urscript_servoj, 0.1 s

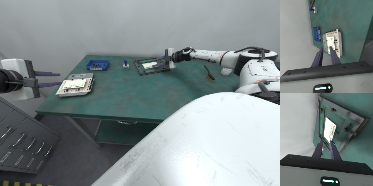R joints 51 80 -68 65 -28 30 40, 591 -593 55, 83 20 -51, -55 26 -79, 28. L joints 59 16 -42 86 47 -68 100, 666 1 165, 60 -51 -61, -52 33 -79, 28. Torso joints 398. Camera 131 -52 466, 52 -45 -73, -65 -76 0
servoj([0.8818, 1.4006, -1.1934, 1.1311, -0.4965, 0.5316, 0.6938]) # right
rq_move(199) # right
servoj([1.0331, 0.2797, -0.7323, 1.5049, 0.8203, -1.1952, 1.7526]) # left
rq_move(199) # left
set_torso([0.398])

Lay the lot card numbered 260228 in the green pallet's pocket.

servoj([0.9174, 1.5073, -1.1965, 1.2504, -0.5530, 0.5395, 0.7918]) # right
servoj([1.0334, 0.2794, -0.7326, 1.5052, 0.8195, -1.1957, 1.7534]) # left
